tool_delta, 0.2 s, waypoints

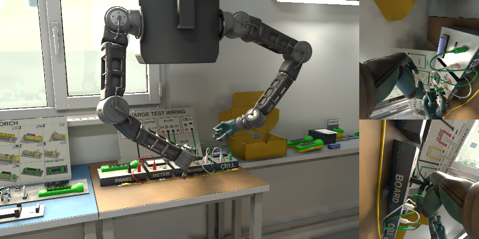R 85 466 1481, 72 29 63, -61 -15 78, 0, tips 17 36 107, 21 57 109, 6 46 63, -10 44 55. L 159 395 1514, -83 52 -22, 26 1 -96, 13, tips 17 -27 106, 17 -67 108, 6 -44 74, -10 -40 66. Base. Camera 543, 0 19 98, 100 2 0

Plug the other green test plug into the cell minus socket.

R501500499500500501499t502510495i500490495m500500500r500500500 L500500500500500500499t500500500i500500500m500500499r500500500 B500500500
